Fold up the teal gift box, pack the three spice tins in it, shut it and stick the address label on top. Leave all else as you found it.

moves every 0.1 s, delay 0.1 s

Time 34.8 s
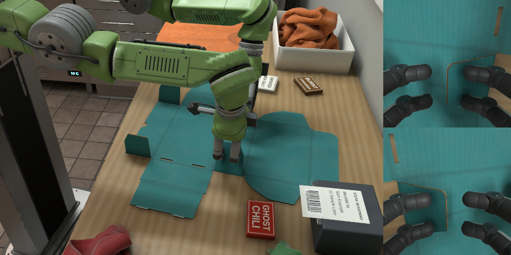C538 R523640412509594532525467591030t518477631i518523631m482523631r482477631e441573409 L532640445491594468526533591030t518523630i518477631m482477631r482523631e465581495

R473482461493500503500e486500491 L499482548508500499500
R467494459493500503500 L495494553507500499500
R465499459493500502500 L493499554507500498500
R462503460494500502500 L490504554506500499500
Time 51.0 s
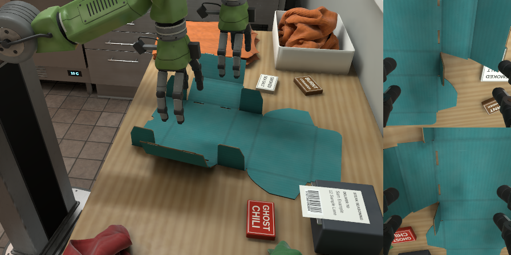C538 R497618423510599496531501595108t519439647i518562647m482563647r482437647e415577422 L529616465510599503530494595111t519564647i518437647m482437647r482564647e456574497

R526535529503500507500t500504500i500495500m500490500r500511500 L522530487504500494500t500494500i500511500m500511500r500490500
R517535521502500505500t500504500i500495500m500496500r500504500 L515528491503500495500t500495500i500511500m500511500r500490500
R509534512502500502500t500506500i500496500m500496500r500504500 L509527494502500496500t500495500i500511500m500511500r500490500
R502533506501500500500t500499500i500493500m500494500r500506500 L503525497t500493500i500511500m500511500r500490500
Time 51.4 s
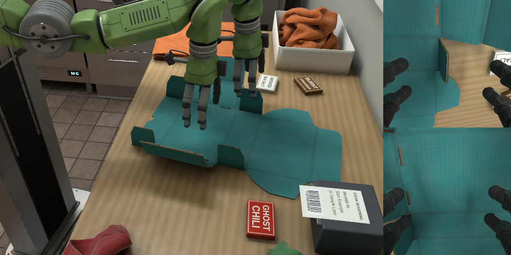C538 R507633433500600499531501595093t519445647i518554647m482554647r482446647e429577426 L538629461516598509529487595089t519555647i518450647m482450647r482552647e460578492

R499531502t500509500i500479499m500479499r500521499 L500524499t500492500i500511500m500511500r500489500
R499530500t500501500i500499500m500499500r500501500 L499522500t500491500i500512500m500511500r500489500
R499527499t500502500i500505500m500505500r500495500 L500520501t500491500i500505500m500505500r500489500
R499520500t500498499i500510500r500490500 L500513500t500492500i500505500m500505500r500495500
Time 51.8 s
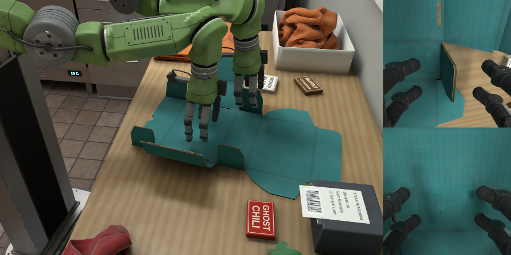C538 R507646434500600500531500595078t519450647i518544647m482544647r482456647e430581426 L539639460517598509529486595066t519545647i518463647m482463647r482539647e460581491

R499512501 Lt500491500r500496500
R499508500 L498499500t500498500i500506499m500506499r500494499
R498509500m500503500 Lt500489498i500519496m500519496r500480496
R498510500i500503500 Lt500496500i500501500m500501500r500500499
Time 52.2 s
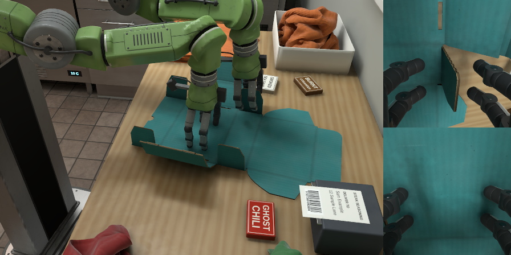C538 R507649434501600500531500595085t519449646i518549646m482549647r482450646e430583426 L539641460518598509529486595052t519537647i518468646m482468646r482531647e460581491

Rm500504499 Li500495501m500495501r500505501
Ri500504501m500504500
Rm500505500r500498501
hold
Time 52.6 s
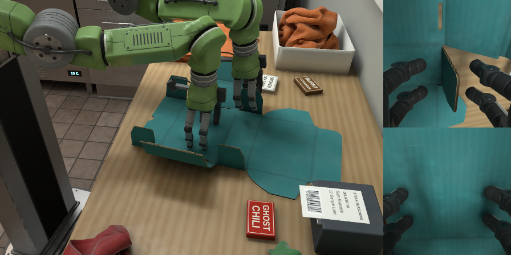C538 R507649434501600500531500595084t519449646i518549646m482551646r482449646e430583426 L539641460518598509529486595049t519533647i518468647m482468647r482532647e460581491

Ri500505501m500502500
Ri500506501m500500501 L502501500
Rm500498500
Ri500507501 L502501500
Rm500497500
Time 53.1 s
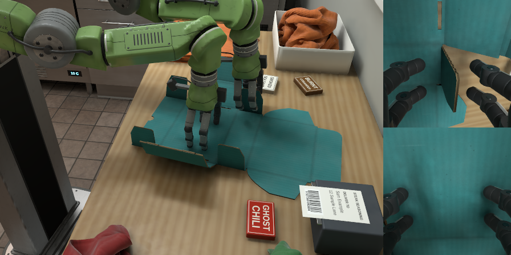C538 R508649434501600500531500595084t519449646i518549646m482553647r482449646e431583426 L539641460517598509529486595049t519533647i518467647m482467647r482532647e461581491

Ri500508501
Rm500499500
Ri500509501 Lm500509501r500491501
Rr500498501 Lm500515497r500485497
Lm500515497r500485497
Ri500510500 Lm500514496r500486496
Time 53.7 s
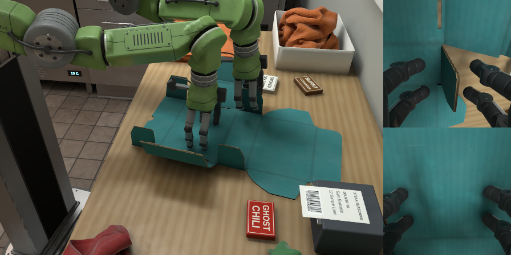C538 R507649434501600500531499595085t519449646i518549647m482551647r482450646e431583426 L539641460518598509529486595049t519533647i518467647m482474647r482525647e461581491

Rr500497501 Lm500514495r500486495
Lm500514494r500486494
Ri500511500 Lm500513494r500487494
Lm500513493r500487493
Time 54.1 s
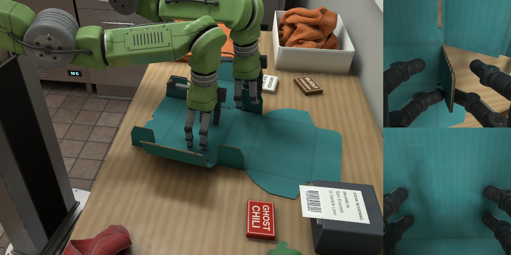C538 R507649434501600500531500595085t519449646i518549647m482551647r482450647e431583426 L539641460518598509529486595049t519533647i518467647m482491641r482508641e461581491

Lr500487493
Ri500512499r500496500
hold
hold
Rr500496501
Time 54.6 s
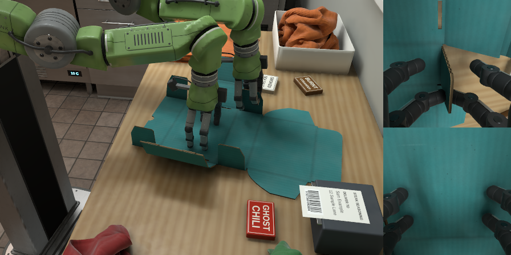C538 R508649434501600500531500595089t519449646i518553646m482551646r482449646e431583426 L540642460517598509529486595049t519533647i518467647m482493640r482507641e461581491

Ri500506500m500501500
Ri500502500
Ri500500501 L499499500
Ri500498501 L498498500
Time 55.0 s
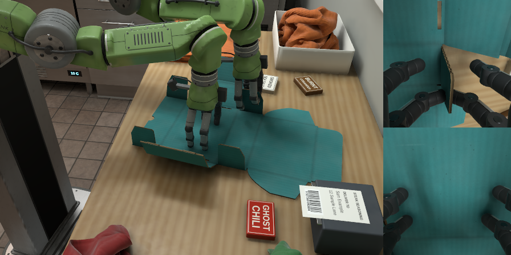C538 R508649434502600499531500595094t519449646i518559646m482550646r482449646e431583426 L540641460517598509529486595049t519533647i518467647m482493640r482507641e461581491

Ri500497501m500502501 L496497500
Ri500495501 L494495501
Ri500494501m500503501 L492493502
Ri500493501 L489492503
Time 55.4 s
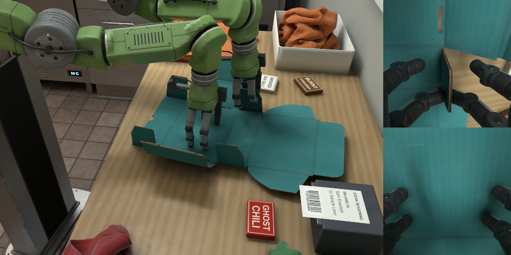C538 R508649434502600500531500595093t519449646i518558646m482550647r482448647e431583426 L538640461517598509529486595049t519533647i518467647m482493640r482507641e460582492

Ri500492501r500498501 L486492503
Ri500491500m500504500 L483492504
Ri500490500 L480494505
Ri500490500m500505500 L479496506
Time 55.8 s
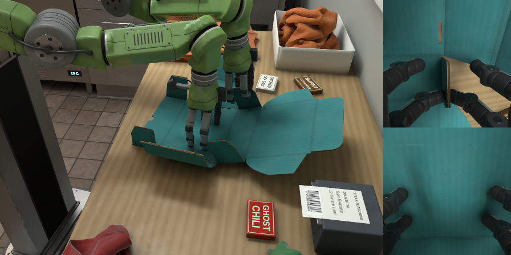C538 R508649434502600500531500595090t519449646i518554646m482550647r482448647e430583426 L532637462518598509529486595049t519533647i518467647m482493640r482507641e455583494

Rr500499500 L477498506
Ri500493501 L477501506
Ri500493501 L477504506
Rr500500501 L478507506
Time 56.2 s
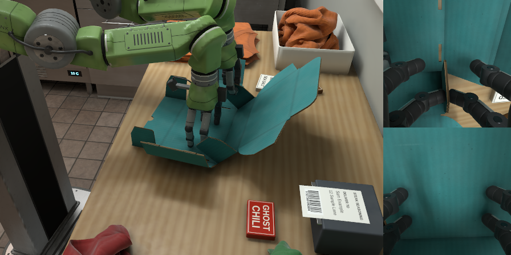C538 R508649434502600500531500595087t519449646i518551646m482550647r482448646e430583426 L524637465518598509529486595049t519533647i518467647m482493640r482507641e448586497

Rm500505500 L480510506
L483511506
L486511504
Rr500501501 L489510503
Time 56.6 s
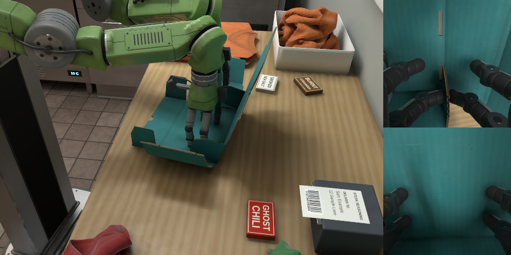C538 R508649434502600500531500595087t519449646i518551646m482551647r482448646e430583426 L517640467518598509529486595049t519533647i518467647m482493640r482507641e441589500

Ri500493502 L492509502
L494507501
Rm500502500
Rm500498500r500502501
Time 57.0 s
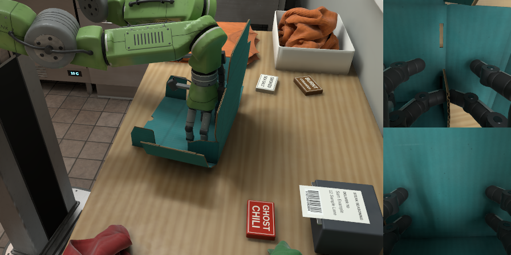C538 R508649434501600500531499595086t519449646i518551646m482555647r482448646e431583426 L514642468518598509529486595049t519533647i518467647m482493640r482507641e438591502

Rm500497500
Rm500497500
R494502498499500500500t500505500i500493500m500496500r500506500
R491486497498499497500t500510500i500489500m500491500r500511500
R488470497497499492500t500510500i500488500m500488500r500512500 L498501499500499500500
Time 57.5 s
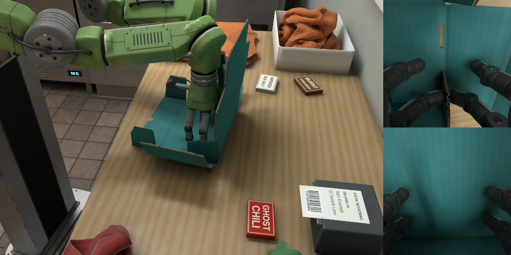C538 R507649434501600500531500595081t519452646i518548647m482551647r482451647e430583426 L514643468518598509529486595049t519533647i518467647m482493639r482507640e438591502

R485460499495499486500t500507500i500488500m500488500r500512500 L498501498
R480463499494500483500t500505500i500488500m500488500r500512500
R479466498493500482500t500505500i500488500m500488500r500512500 L498501500
R479473497494500482500t500509500i500488500m500488500r500512500
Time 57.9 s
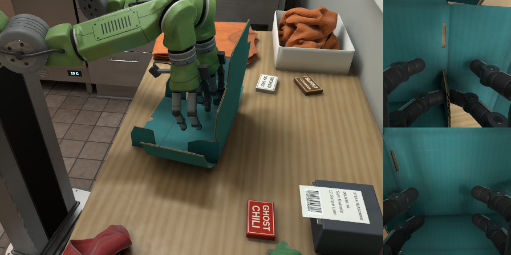C538 R502634433521597494530500595056t519461646i518533647m482536647r482466647e415585426 L514643467518598509528486595049t519533647i518467647m482493639r482507640e438591502

R479482497494500482500t500512500i500495500m500489500r500505500
R478490496494500482500t500511500i500495500m500495500r500505500
R477496495493501482500t500501500i500496499m500497499r500504499
R477500494493501482500t500508497i500483495m500485495r500518495
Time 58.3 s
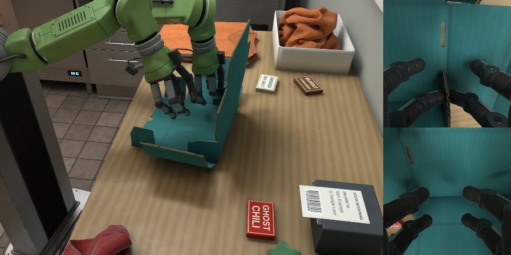C538 R494627431545588486530500595035t519474646i518525647m482525647r482474647e395590423 L514642467518598509528486595049t519533647i518467647m482493639r482507640e438591502

R477501494494500481500t500501500i500499500m500499500r500501500
R477501494494500481500t500509499i500491498m500490498r500508498
R477501494494500481500t500499501i500508502m500506502r500493502
R477502494493500481500t500499501
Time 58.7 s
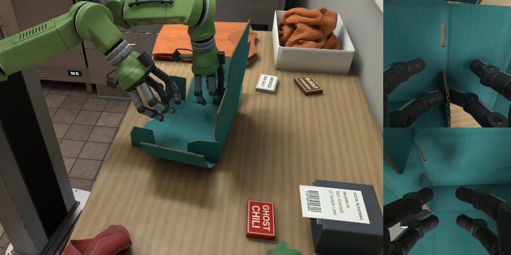C538 R485627428566572479531500595021t519479645i518516645m482517645r482483645e374593417 L514642467518598509528486595049t519533647i518467647m482493639r482507640e438591502

R477502494493500481500r500494502e462501475 Le500499500
R478502495494500481500m500503501
R478502495494500481500
R478502494494500481500
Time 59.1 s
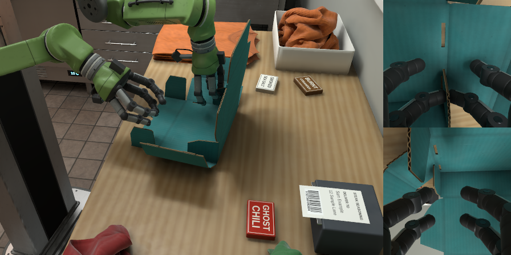C538 R477627425582551474531500595031t519477646i518523646m482523646r482477647e359593407 L514642467518598509528486595049t519533647i518467647m482493639r482507640e438591502

R478502494493500481500
R481506495494500483500
R485516497496500486500
R490524498497500490500
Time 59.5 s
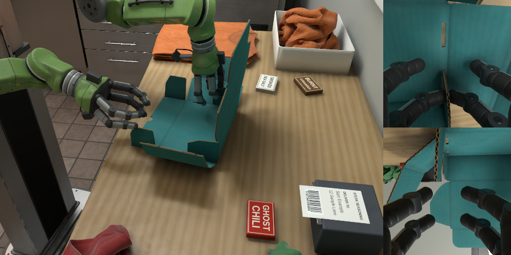C538 R469628423592527471530500595031t519477646i518523646m482523647r482477647e354591395 L514642467518598509528486595049t519533647i518467647m482493639r482507640e438591502

R495529499
R498530500
R500530501
R500523501
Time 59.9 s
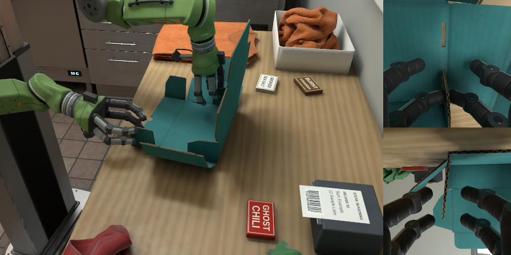C538 R467639422593520471530500595031t519477646i518523646m482523647r482477647e356595394 L514642467518598509528486595049t519533647i518467647m482493639r482507640e438591502

R500512500
R499504500
hold
hold
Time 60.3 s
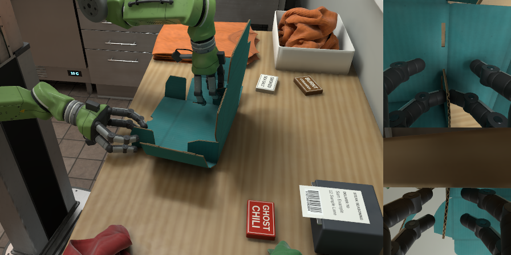C538 R467644422593520470530500595031t519477646i518523646m482523647r482477647e358596395 L514642467518598509528486595049t519533647i518467647m482493639r482507640e438591502

Rt500505500i500496500m500495500r500505500
hold
Rt500505500i500496500m500495500r500505500
Rt500505500i500496500m500495500r500505500
Rt500505500i500496500m500495500r500505500
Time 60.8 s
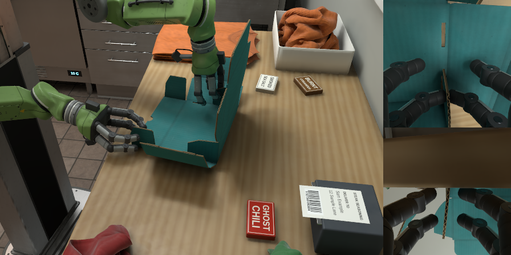C538 R467644422593521470530500595023t519482646i518520646m482519647r482481647e358596395 L514642467518598509528486595049t519533647i518467647m482493639r482507640e438591502

Rt500505500i500496500m500495500r500505500
Rt500505500i500496500m500495500r500505500
Rt500505500i500496500m500495500r500505500
Rt500505500i500496500m500495500r500505500
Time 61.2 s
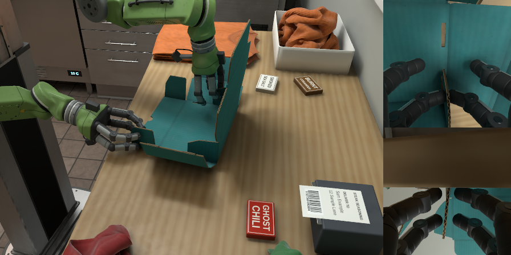C538 R467644422593521470530500595012t519488646i518515646m482513647r482487647e358596395 L514642467518598509528486595049t519533647i518467647m482493639r482507640e438591502

Rt500505500i500496500m500495500r500505500
Rt500505500i500496500m500494500r500506500
Ri500496500
Rt500501500i500499500m500498499r500502499
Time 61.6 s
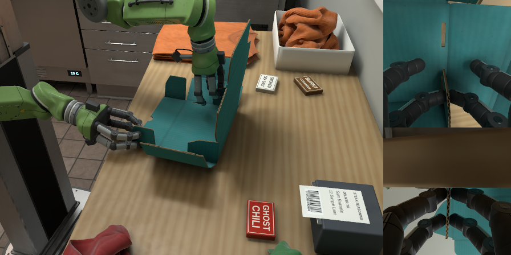C538 R467644422593521470530500595002t519494647i518511646m482508647r482492647e358596395 L514642467518598509528486595049t519533647i518467647m482493639r482507640e438591502

Rt500509495i500487494m500485492r500515492
Rt500519489i500474485m500472483r500528483
Rt500525483i500465476m500463474r500537474
hold
Rt500523485i500466478
R500499501
R500499501500500501500
R501498501501500503500
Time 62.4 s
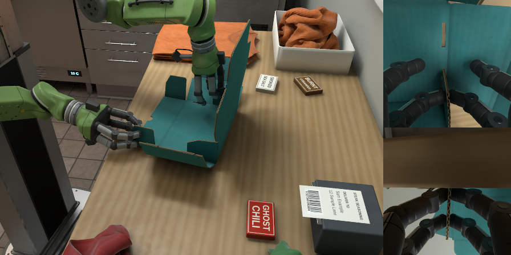C538 R467644422593521470530500595000t519497645i518509645m482506646r482494646e358596395 L514642467518598509528486595049t519533647i518467647m482493639r482507640e438591502

R502496501502500506500
R503495500503500510500
R505493499504500514500
R507492499506500516500
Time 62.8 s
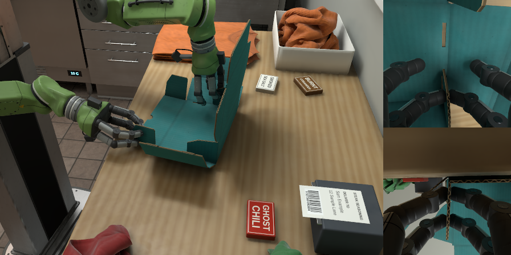C538 R468643422591529471530501595000t519497645i518509645m482506646r482494646e356595396 L514642467518598509528486595049t519533647i518467647m482493639r482507640e438591502

R508491498506500518500
R509491498506500519500e498497525
R509491498506500520500e505500527
R510493498507500520500 Le501503499
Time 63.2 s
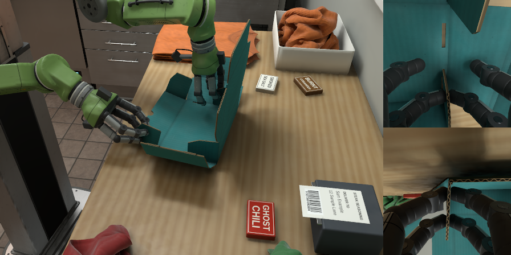C538 R471641421581552474530500595000t519496645i518509645m482506646r482494646e353592404 L514642467518598509528486595049t519533647i518467647m482493639r482507640e438591502

R511494498507500520500
R511496498507500521500
R512496498507500521500
R512497497507500521500
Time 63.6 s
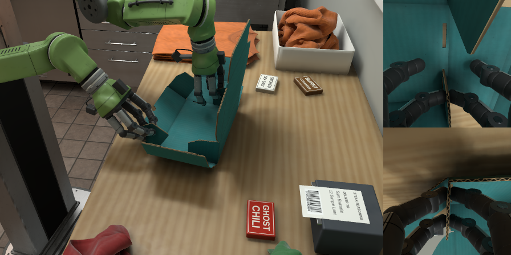C538 R475639420565573479530500595000t519496645i518509645m482506646r482494646e359593415 L514642467518598509528486595049t519533647i518467647m482493639r482507640e438591502

R512498497506500521500
R511498497506500521500
R511499497507500521500
R511500496507501521500
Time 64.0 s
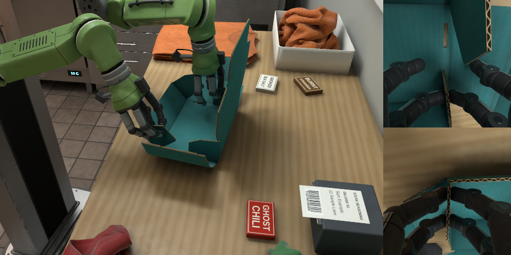C538 R479638419542590487530500595000t519496645i518509645m482506646r482494646e377594421 L514643467518598509528486595049t519533647i518467647m482493639r482507640e438591502

R511501496506501521500
R511502496506500521500
R511503496506500521500
R510504496506500521500
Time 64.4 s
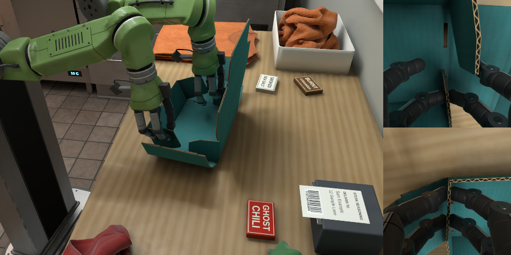C538 R483639418516599495530500595000t519496645i518509645m482506646r482494646e397590422 L514643467518598509528486595049t519533647i518467647m482493639r482507640e438591502

R509504497506500520500
R508504497506500518500r500535476
R506504497504500514500
R504503498503500510500
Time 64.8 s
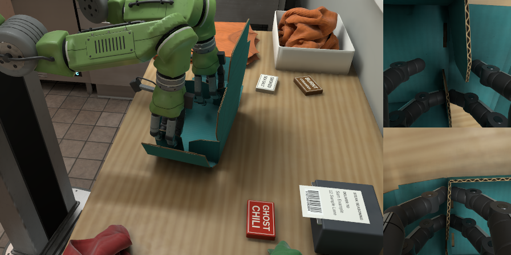C538 R487640417489599504530500595000t519496645i518509645m482506646r482494646e417583420 L514643467518598509528486595049t519533647i518467647m482493639r482507640e438591502

hold
hold
hold
Lt500484500i500509501
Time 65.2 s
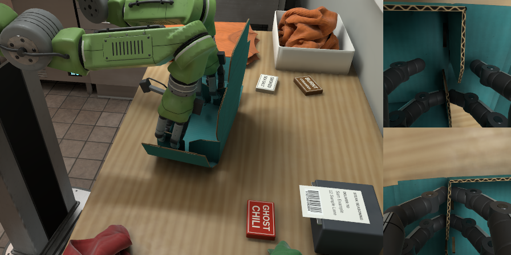C538 R488641416480598506530500595000t519496645i518509645m482506646r482494646e423580419 L514643467518598509528486595049t519533647i518467647m482493639r482507640e438591502

R498500500500500501500 L499501500t500485501i500515497
Lt500485500i500515497
R499500500 Lt500483498i500514496
Li500514495
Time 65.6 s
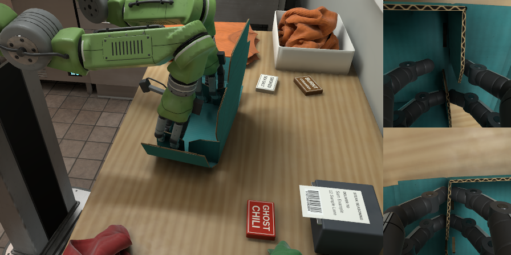C538 R488641416480598506530500595000t519496645i518509645m482506646r482494646e423580419 L514643467518598509528486595022t519518648i518480645m482493639r482507640e438591502

Lt500491498i500514495
Li500513494
Lt500497498i500513494
hold
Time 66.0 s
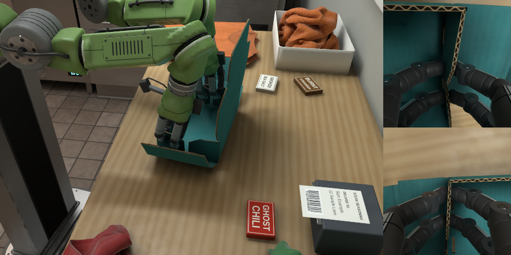C538 R488641416480598506530500595000t519496645i518509645m482506646r482494646e423580419 L514643467518598509528486595000t519507646i518492641m482493639r482507640e438591502

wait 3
Rt500512494i500481491m500480490r500519490
Rt500499500i500499500m500499500r500501500
Ri500501500m500501500r500499500
Rt500499500i500501500m500501500r500499500
Rt500499499i500501499m500501499r500499499 Lt500491496
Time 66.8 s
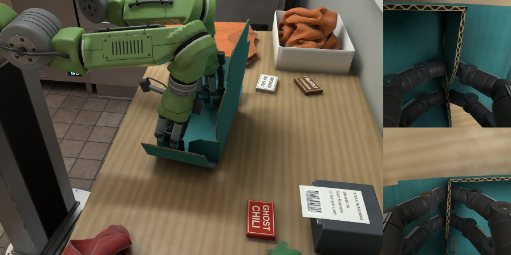C538 R488641416480598506530500595000t519494646i518511646m482508647r482492647e423580419 L514643467518598509528486595000t519508646i518494640m482493639r482507640e438591502

Rt500498499i500502499m500502499r500498499 Lt500488494
Rt500489500i500509500m500509500r500491500 Lt499485493
Rt500484501i500516500m500515500r500485500 Lt499483492
Rt500483501i500516501m500516501r500484501 Lt499482492
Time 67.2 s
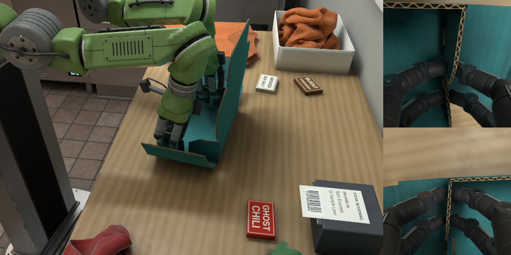C538 R488641416479598506530500595008t519490645i518514646m482511646r482489646e423580419 L514643467518598509528486595000t518507646i518494641m482493639r482507640e438591502

Ri500509501
Ri500502500
Ri500499500
R499499500
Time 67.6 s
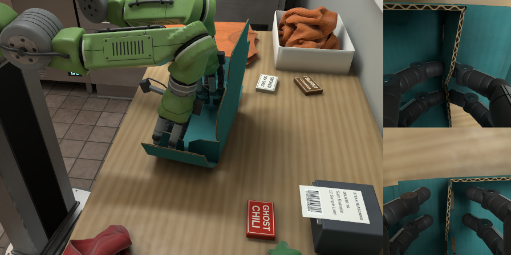C538 R488641416479598506530500595038t519474646i518527646m482527647r482473647e424580419 L514643467518598509528486595000t518504646i518491641m482493639r482507640e438591502

R499498500
R499497500
R499497500
R499497501
hold
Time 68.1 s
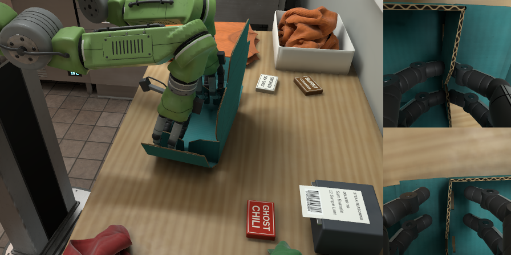C538 R488640416480598506530500595038t519473646i518527646m482527647r482473647e423579419 L514643467518598509528486595000t518504646i518491641m482493639r482507640e438591502

R499495500
R499491500
R501482498500500499500
R504470495500500497500
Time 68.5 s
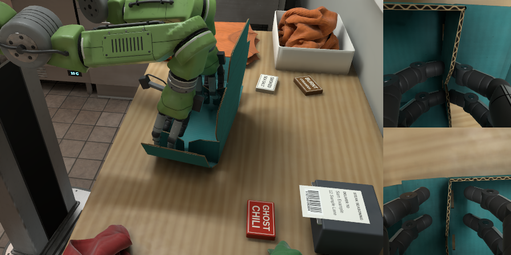C538 R488638416480598506530500595038t519473646i518527646m482527647r482473647e423578419 L514643467518598509528486595000t518504646i518491641m482493639r482507640e438591502

R511462487500500493500
R519462476500500487500
R521469464504500485500
R515478455510500486500
